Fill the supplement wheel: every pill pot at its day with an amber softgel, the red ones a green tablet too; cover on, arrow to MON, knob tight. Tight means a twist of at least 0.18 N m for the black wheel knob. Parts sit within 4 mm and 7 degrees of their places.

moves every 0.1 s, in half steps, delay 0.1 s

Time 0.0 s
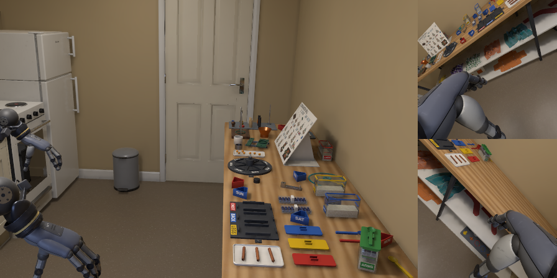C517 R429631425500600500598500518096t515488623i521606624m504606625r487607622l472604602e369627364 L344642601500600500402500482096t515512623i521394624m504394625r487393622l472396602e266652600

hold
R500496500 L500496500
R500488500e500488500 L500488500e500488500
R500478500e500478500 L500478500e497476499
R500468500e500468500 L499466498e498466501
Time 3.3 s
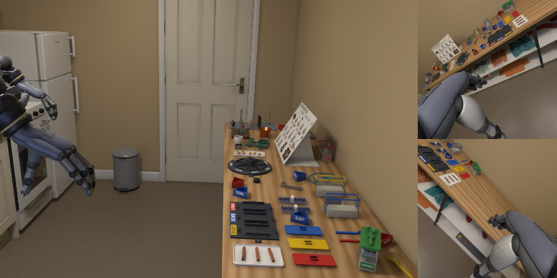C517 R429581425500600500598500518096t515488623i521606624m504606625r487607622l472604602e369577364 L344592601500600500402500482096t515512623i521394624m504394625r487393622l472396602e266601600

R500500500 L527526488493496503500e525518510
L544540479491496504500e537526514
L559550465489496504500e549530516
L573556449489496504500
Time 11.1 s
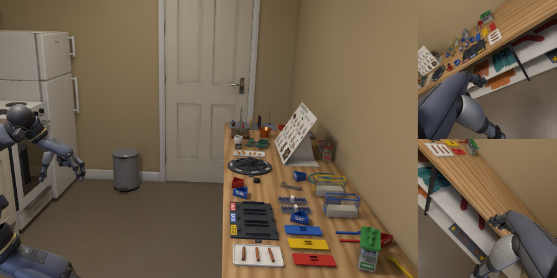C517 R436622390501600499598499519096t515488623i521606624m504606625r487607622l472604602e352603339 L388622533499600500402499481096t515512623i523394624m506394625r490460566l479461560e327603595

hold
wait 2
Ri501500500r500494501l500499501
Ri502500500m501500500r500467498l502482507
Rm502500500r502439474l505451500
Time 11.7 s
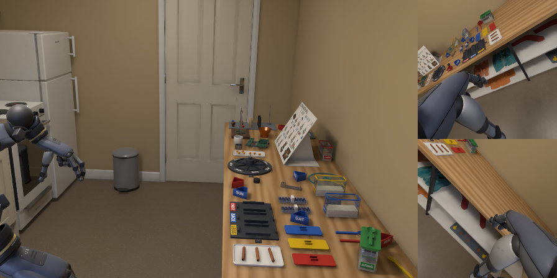C517 R435622389500600500598500518096t515488623i521606624m504606625r488605622l472604602e352603339 L388622533499600500402499481096t515512623i523394624m506394625r490460566l479461560e327603595

Ri502500500r502445453l507438474
Rr505470452l505457454
Rr502495472l503486461
Rr500499491l501500482
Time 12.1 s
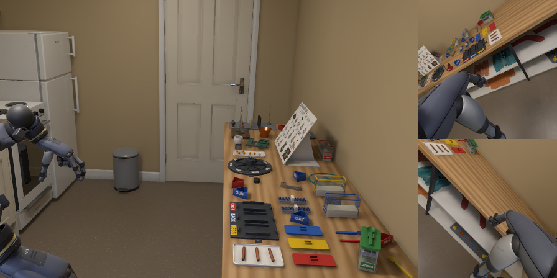C517 R435622389500600500598500518096t515488623i524605624m506606625r490541579l478539580e352603339 L388622533499600500402499481096t515512623i523394624m506394625r490460566l479461560e327603595

Rr500500495l501500494
Rl501500496 B501500502
Rl500500498 B505500508
Rl500500499 L500500500 B510500518
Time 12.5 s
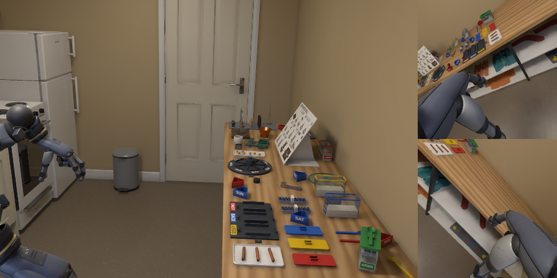C517 R435622390500600500598500518096t515488623i524605624m506606625r490540567l479539561e352603340 L388622534500600500402499481096t515512623i523394624m506394625r490460566l479461560e327603595

B516500528
R504502505 L503502503500500500500 B522501538
R504502505 B527501547
R504500505 L501502504 B531502554
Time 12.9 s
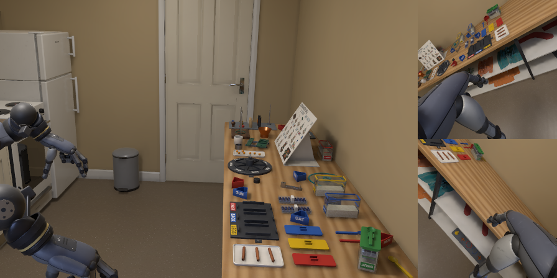C517 R447622403500600500597500526096t515488623i524605624m506606625r490540566l479539560e368603347 L389622543500600500404500474096t515512623i523394624m506394625r490460566l479461560e323603600

B535502560
L499500503 B539502566
R500500504 B542503571
B545503576
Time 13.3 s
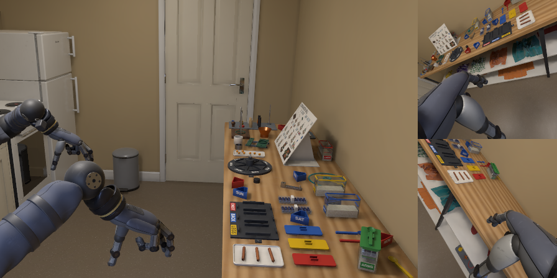C517 R470622437500600500590500543096t515488623i524605624m506606625r490540566l479539560e402603368 L387622564500600500410500457096t515512623i523394624m506394625r490460566l479461560e313603609

R500500504 L500502504 B546503578
B547503579
B547504581
B546504580
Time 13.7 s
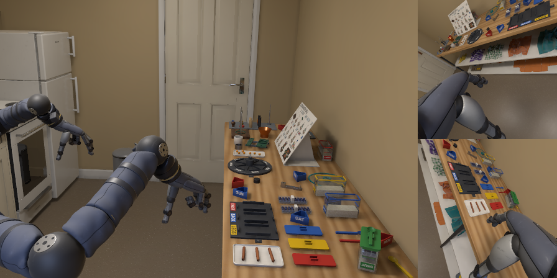C517 R490622488500600500578500563096t515488623i524605624m506606625r490540566l479539560e440603404 L380622592500600500422500437096t515512623i523394624m506394625r490460566l479461560e296603617

B544504576
B543503571
B540503567
B537503563
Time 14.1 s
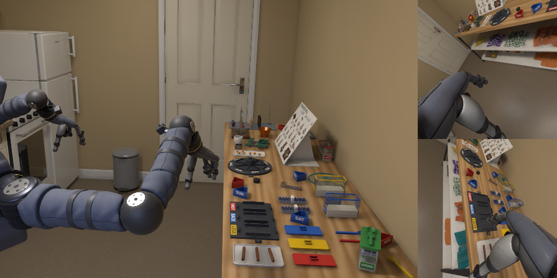C517 R497622542500600500561500579096t515488623i524605624m506606625r490540566l479539560e469603449 L365622617500600500440500420096t515512623i523394624m506394625r490460566l479461560e279603621

B533502556
B529502546
R500498496 B523502539
L500498496 B518501531
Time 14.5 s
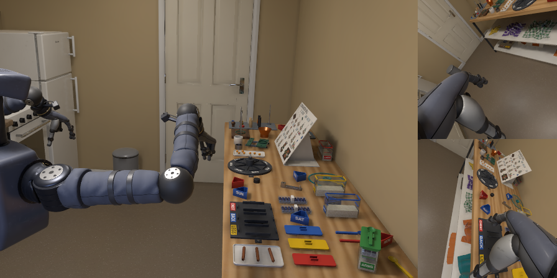C517 R494622582500600499546501589096t515488623i524605624m506606625r490540566l479539560e483603485 L351622633500600500454500411096t515512623i523394624m506394625r490460566l479461560e265603622

R500498494 B513501521
R500498494 B507501512
L503498497 B503501505
R500498494 B505501500
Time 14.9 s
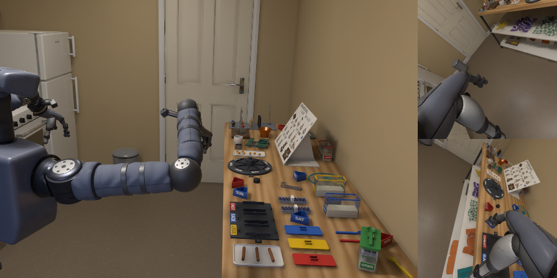C517 R491622597500600499540501592096t515488623i524605624m506606625r490540566l479539560e486603500 L346622638500600500460500408096t515512623i523394624m506394625r490460566l479461560e260603622

B512501497
R501502504 B519501493
B526501488
B532500484
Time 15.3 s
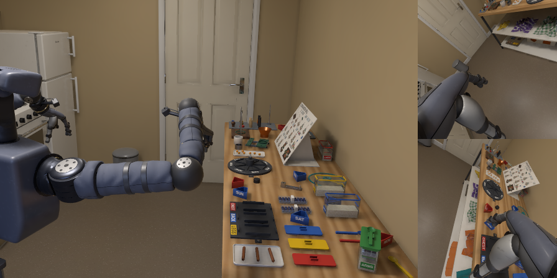C517 R493622600500600500540500592096t515488623i524605624m506606625r490540566l479539560e488603504 L348622641500600500461500408096t515512623i523394624m506394625r490460566l479461560e263603626

B539500480
B544499478
R503500501 B549499477
B554499476
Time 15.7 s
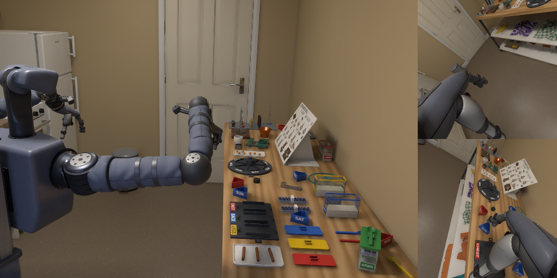C517 R503622609500600500543500590096t515488623i524605624m506606625r490540566l479539560e494603513 L359622656500600500457500410096t515512623i523394624m506394625r490460566l479461560e274603644

B559498475
R501502502 B563498472
B566498473
R502502499 B569498474
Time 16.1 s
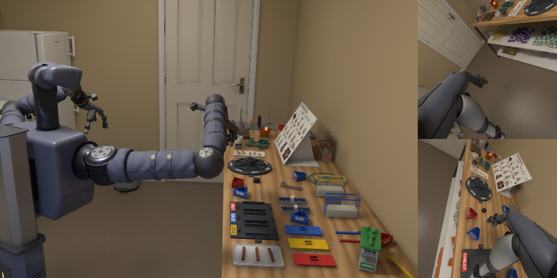C517 R520622622500600500549500587096t515488623i524605624m506606625r490540566l479539560e504603526 L379622678500600500451500413096t515512623i523394624m506394625r490460566l479461560e293603672

B571497473
B572497473
B572497474
B572497475
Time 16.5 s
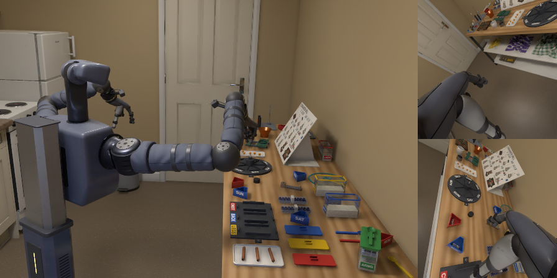C517 R541622636500600500556500583096t515488623i524605624m506606625r490540566l479539560e518603541 L405622703500600500444500417096t515512623i523394624m506394625r490460566l479461560e318603703

B572497476
B571497478
B569498479
B566498479
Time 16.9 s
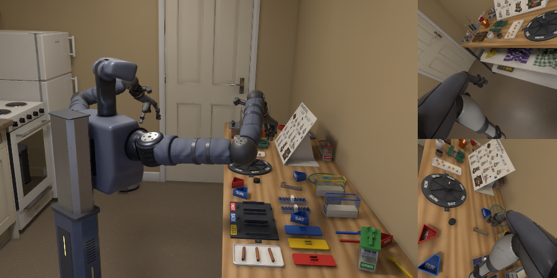C517 R563622648500600500562500578096t515488623i524605624m506606625r490540566l479539560e533603556 L433622726500600500438500422096t515512623i523394624m506394625r490460566l479461560e347603733

B563498479
B560498480
R499498498 B555498483
B550499485
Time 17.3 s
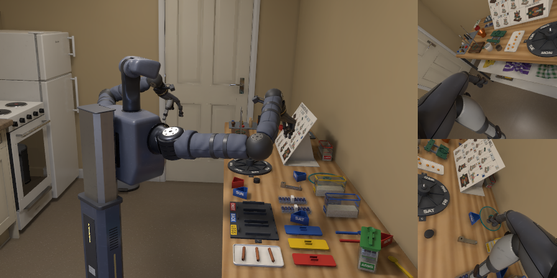C517 R584622658500600500568500574096t515488623i524605624m506606625r490540566l479539560e547603568 L460622745500600500433500426096t515512623i523394624m506394625r490460566l479461560e374603758

B545499487
R496498500 B540499488
B533499488
B527499492
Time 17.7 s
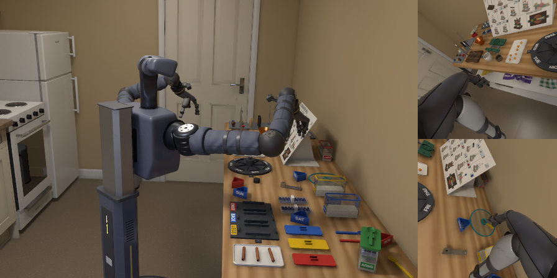C517 R599622666500600500571500570096t515488623i524605624m506606625r490540566l479539560e558603577 L479622758500600500429500429096t515512623i523394624m506394625r490460566l479461560e394603774

B521499494
B514499497
B506499498
hold
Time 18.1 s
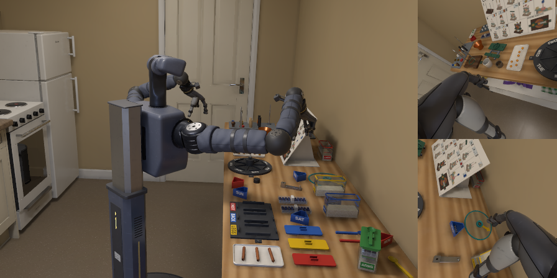C517 R607623669500600500572500569096t515488623i524605624m506606625r490540566l479539560e564603581 L489622764500600500428499431096t515512623i523394624m506394625r490460566l479461560e403603782

hold
hold
hold
hold
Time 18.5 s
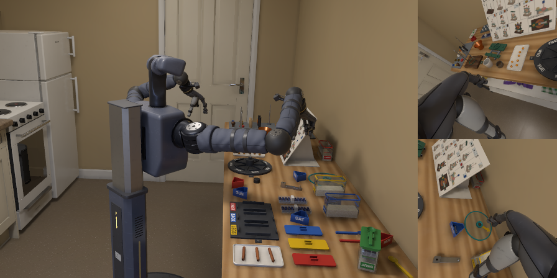C517 R606622669500600500572500569096t515488623i524605624m506606625r490540566l479539560e564603582 L488622763500600500428500431096t515512623i523394624m506394625r490460566l479461560e403603782

hold
hold
hold
hold
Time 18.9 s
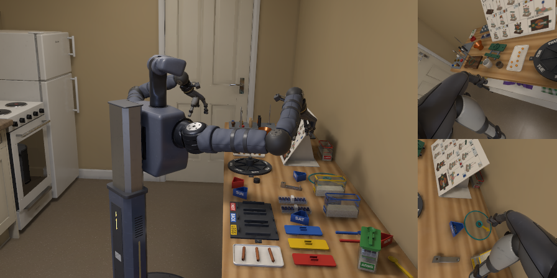C517 R606622669500600500572500569096t515488623i524605624m506606625r490540566l479539560e564603581 L489622763500600500428500431096t515512623i523394624m506394625r490460566l479461560e404603782

R502502499t500501500i500499500m500499500
R508512488499498498500t500509501i500488501m500491500
R519526471t500512501i500485501m500488500
R533542451499496496500t500514501i500487500m500488500
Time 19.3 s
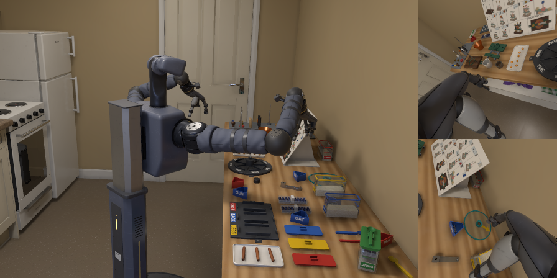C517 R607623668500600500572500569096t515490624i524601625m506604625r490540566l479539560e564604580 L489622763500600500428500431096t515512623i523394624m506394625r490460566l479461560e404603782

R545556438497494493500t500511500i500488500m500488500
R551566430495494493500t500511500i500488500m500488500
R552570427495494493500t500513500i500488500m500488500
R554570426497494493500t500513500i500488500m500488500
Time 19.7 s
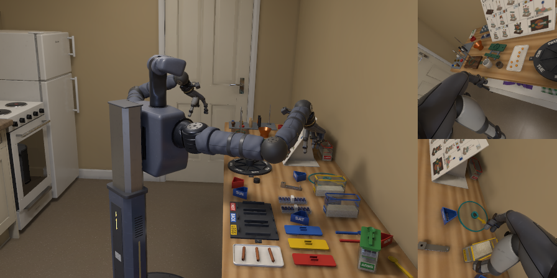C517 R616635655504600497569499572064t515507624i524583625m506587625r490540566l479539560e559609572 L489622763500600500428500431096t515512623i523394624m506394625r490460566l479461560e404603782

R553570425496494491500t500511500i500488500m500488500
R555572424496494491500t500509500i500488500m500488500
R554572426496494491500t500509500i500495500m500488500
R547570433497494493500t500510500i500494500m501493500
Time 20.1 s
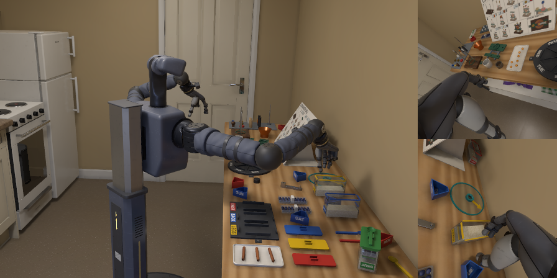C517 R628650639510599495566497575034t515521624i524568626m506572625r490540566l479539560e554612565 L489622763500600500428500431096t515512623i523394624m506394625r490460566l479461560e404603782

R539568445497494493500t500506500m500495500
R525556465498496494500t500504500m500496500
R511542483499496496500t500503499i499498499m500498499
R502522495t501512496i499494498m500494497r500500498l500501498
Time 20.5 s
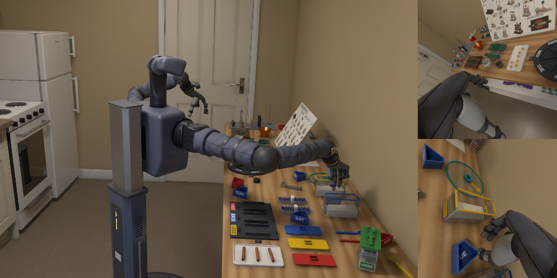C517 R637665627515599494562495578019t515529625i524562626m506563626r490540566l479539560e552613563 L489622763500600500428500431096t515512623i523394624m506394625r490460566l479461560e404603782

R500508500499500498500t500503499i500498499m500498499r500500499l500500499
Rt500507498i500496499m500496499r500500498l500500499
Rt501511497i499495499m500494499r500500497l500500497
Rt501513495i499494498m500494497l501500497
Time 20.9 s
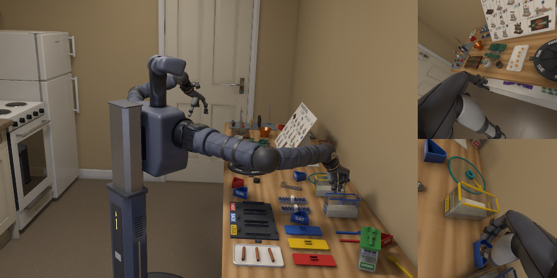C517 R637668626517598493562495579008t516536623i523558624m506559624r491540565l479539559e552613563 L489622763500600500428500431096t515512623i523394624m506394625r490460566l479461560e404603782

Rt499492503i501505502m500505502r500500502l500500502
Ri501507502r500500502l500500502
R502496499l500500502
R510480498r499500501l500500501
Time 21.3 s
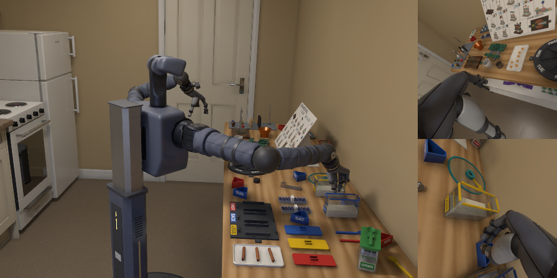C517 R637668626517598493562495579009t515536623i524560625m506560625r491540565l479539558e552613563 L489622763500600500428500431096t515512623i523394624m506394625r490460566l479461560e404603782

R527466498500504500500
R560474495500508500500
R584494492500510500500
R571520495500508500500e536498551 Le500502500
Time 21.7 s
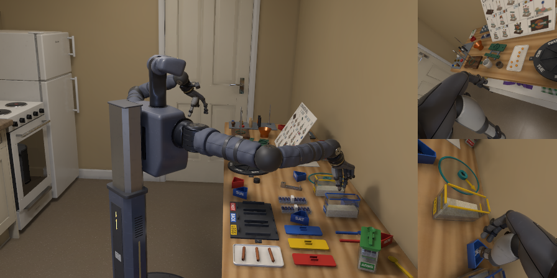C517 R644663625517598493564495577015t515532625i524562625m506562625r490540566l478539559e555613567 L488622763500600500428500431096t515512623i523394624m506394625r490460566l479461560e404603782

R540532498499506498500
R516520496499504498500
R501508497
hold
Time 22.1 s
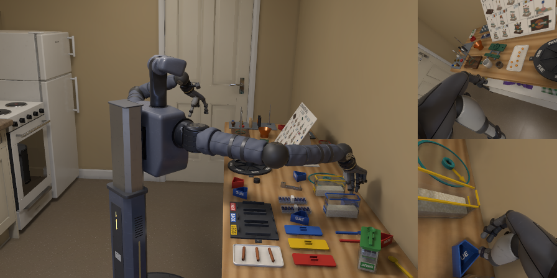C517 R655667625516598492567495574015t515532625i524562625m506562625r490540566l478539559e561613575 L489622763500600500428500431096t515512623i523394624m506394625r490460566l479461560e404603782

hold
R494482500497514497500
R483466500492530495500
R473470502488542492500
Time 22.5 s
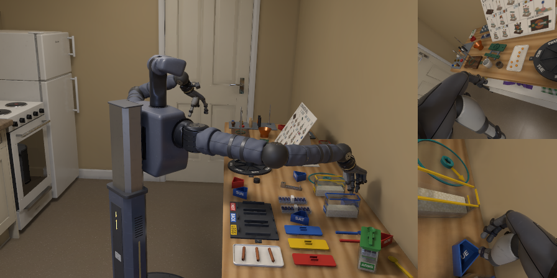C517 R654666625517598490570495571015t515532625i524562625m506562625r490540566l478539559e560613574 L489622763500600500428500431096t515512623i523394624m506394625r490460566l479461560e404603782

R469486503486552490500
R471498502481558490500
R477514502478570491500
R482526504474580493500
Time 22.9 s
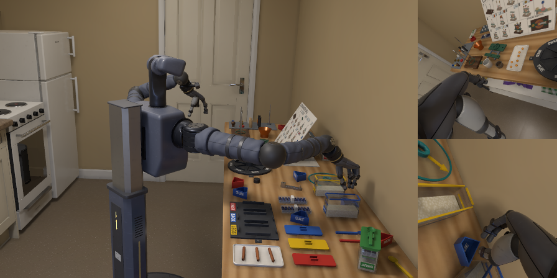C517 R648662624516595474591496542015t515532625i524562625m506562625r490540566l478539559e559612572 L488622763500600500428500431096t515512623i523394624m506394625r490460566l479461560e404603782

R491528505476568494500e541500581
R498524505482548496500e534500568
R498516501489526500500e520500542
Re506502515
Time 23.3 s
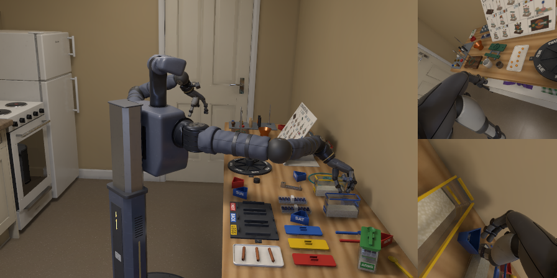C517 R645667624503589454600494496015t515532625i524562625m506562625r490540566l478539559e567612586 L489622764500600500428500431096t515512623i523394624m506394625r490460566l479461560e404603782

hold
hold
R502522499
R501544497501502502500
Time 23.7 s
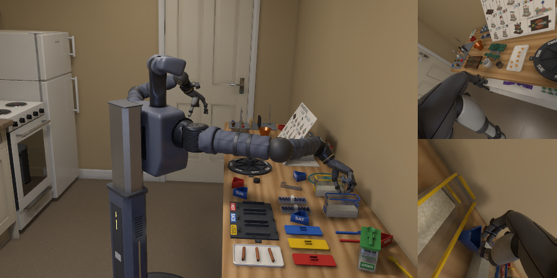C517 R645668624501588453600494492015t515532625i524562625m506562625r490540566l478539559e568613588 L488622763500600500428500431096t515512623i523394624m506394625r490460566l479461560e404603782

R501550497
R500542500
R500524500
hold
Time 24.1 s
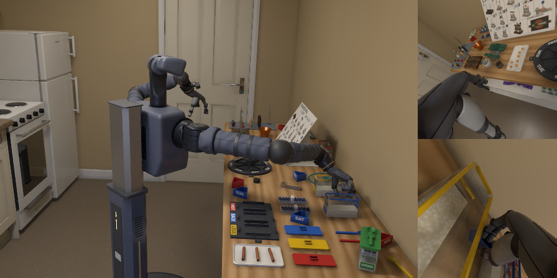C517 R645677624500588453599495491015t515532625i524562625m506562625r490540566l478539559e568615590 L489622763500600500428500431096t515512623i523394624m506394625r490460566l479461560e404603782

hold
Rt500505500i500496500m500496500
Rt500506500i500495500m500495500
Rt500506500i500495500m500495500
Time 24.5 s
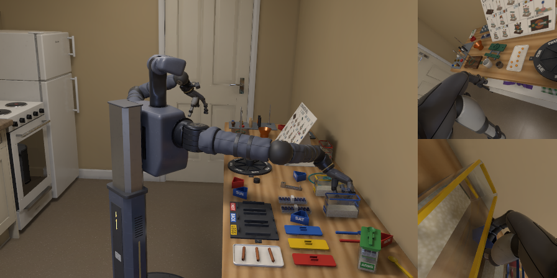C517 R645678624500588453599495491013t515533625i524561625m506561625r490540566l478539559e568616590 L489622763500600500428500431096t515512623i523394624m506394625r490460566l479461560e404603782

Rt500505500i500495500m500495500
Rt500505500i500495500m500495500
Rt500505500i500495500m500495500
Rt500505498i499498499m500499499
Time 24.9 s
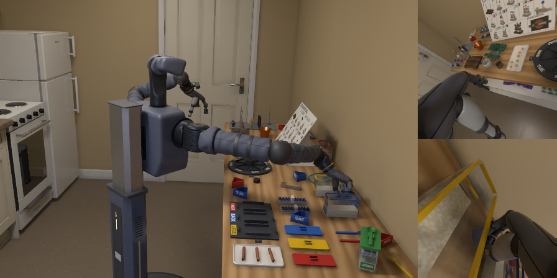C517 R645678624500588453599495491001t515539625i524555626m506555626r490540566l478539559e568616590 L489622763500600500428500431096t515512623i523394624m506394625r490460566l479461560e404603782

Rt501510496i499497498m500497497r500501499l501500499
Rt502515494i498495497m499494496r500500497l501500497
Rt502515494i499493497
Rr500500497l501500497
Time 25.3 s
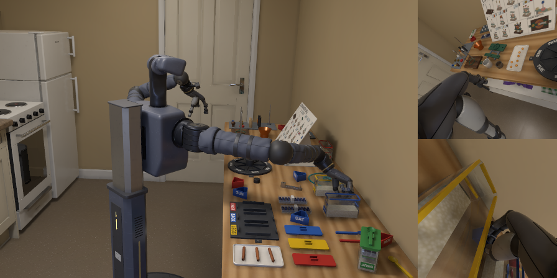C517 R645678624500588453599495491000t515541624i524554625m506555625r490540565l479539558e568616590 L489622763500600500428500431096t515512623i523394624m506394625r490460566l479461560e404603782

Rm500493497r500500497l501501498
Rl501501498
Rr500500497l500500498
hold
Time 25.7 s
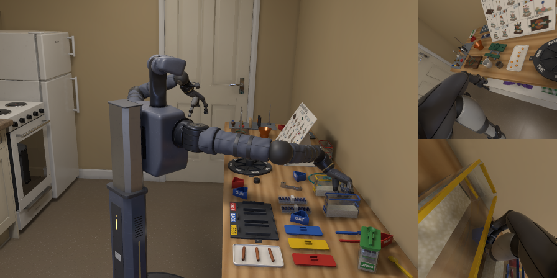C517 R645678624500588453599495491000t515541624i524554625m506555625r490540561l479540555e568616590 L489622763500600500428500431096t515512623i523394624m506394625r490460566l479461560e404603782

R500496500r500501497l500500498
R498476501500498500500
R498450501500496500500
R500416500500496500500r500501499l500501499e494472483 Le502500499
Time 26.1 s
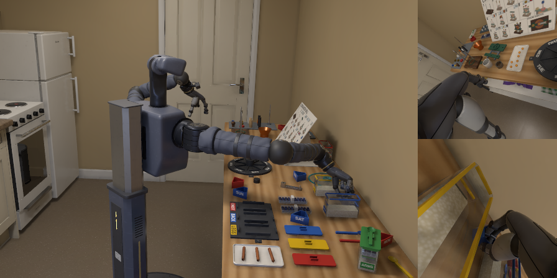C517 R645675624500588453600495492000t515541624i524554625m506555625r490540558l479540553e568615589 L489622763500600500428500431096t515512623i523394624m506394625r490460566l479461560e404603782

R495392504500492500500e490466480
R479390525500476500500
R459404550500458500500r500501499l500501499
R438442574500442500500
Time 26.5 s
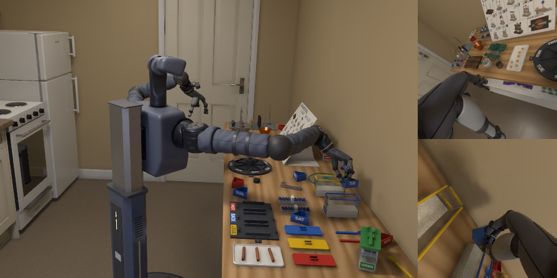C517 R642653628507588453600495506000t515541624i524554625m506555625r490541557l478541552e566609585 L489622763500600500428500431096t515512623i523394624m506394625r490460566l479461560e404603782

R424478593500430500500
R418496601500424500500i498493497r499501499
R416502602502422499500
R416504602502422499500
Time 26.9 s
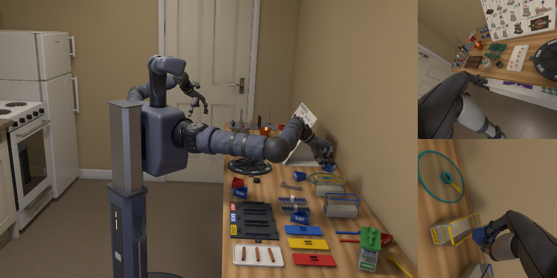C517 R627648648530588463583495555000t515541624i524554625m506555625r490542556l478542551e563609578 L489622763500600500428500431096t515512623i523394624m506394625r490460566l479461560e404603782

R418502601503422501500e496496495
R420502600501424502500e501492502
R420502600503424501500
R420504600503422501500
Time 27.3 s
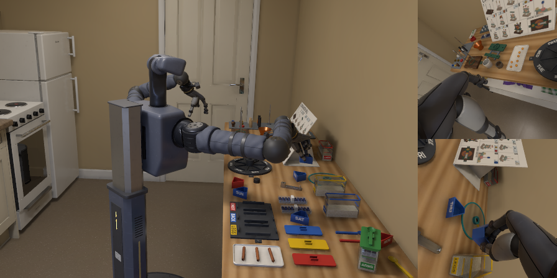C517 R610648670546588486540494592000t515541624i524554625m506555625r489543556l478542551e562609576 L488622763500600500428500431096t515512623i523394624m506394625r490460566l479461560e404603782

R420502600503422501500
R422502600501422502500
R423502602501422502500e527488560
R425502603503422501500
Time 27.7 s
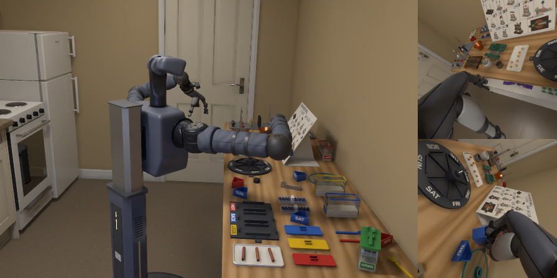C517 R593648693546588513483494598000t515541624i524554625m506555625r489543556l478542551e565608583 L489622763500600500428500431096t515512623i523394624m506394625r490460566l479461560e404603782

R428500604503422503500
R428502604501422504500
R425502603501424502500
R425502603503424501500e516520629
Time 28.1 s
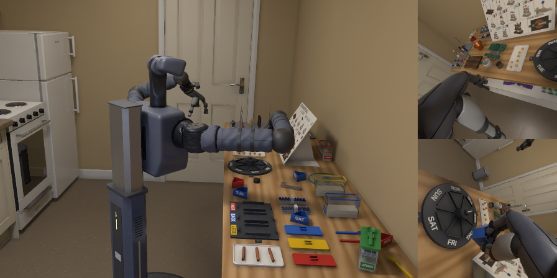C517 R576648716530588536432493573000t515541624i524554625m506555625r489543556l478542551e572608601 L489622763500600500428500431096t515512623i523394624m506394625r490460566l479461560e404603782

R427504602503422501500e506524641
R435512595503422501500e492526648
R444528583500422500500e475528648
R464556558500426500500e463536636
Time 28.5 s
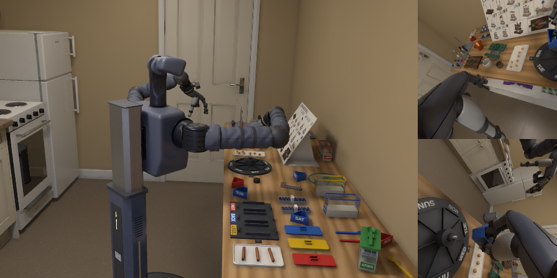C517 R560650737503588547403491523000t515541624i524554625m506555625r489543556l478542551e573613631 L488622763500600500428500431096t515512623i523394624m506394625r490460566l479461560e404603782

R482578532502432499500e458540616
R496574512502448499500e461534585
R501554502500464500500e468518557
R504528499500482500500e482508532
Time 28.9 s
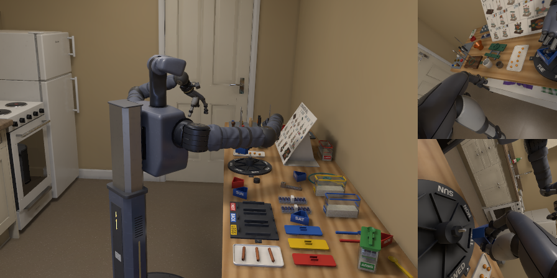C517 R555665744482588545403491478000t515541624i524554625m506555625r489543556l478542551e565621656 L489622764500600500428500431096t515512623i523394624m506394625r490460566l479461560e404603782

R502510499
R501500497499500498500
hold
R502500499500502500500
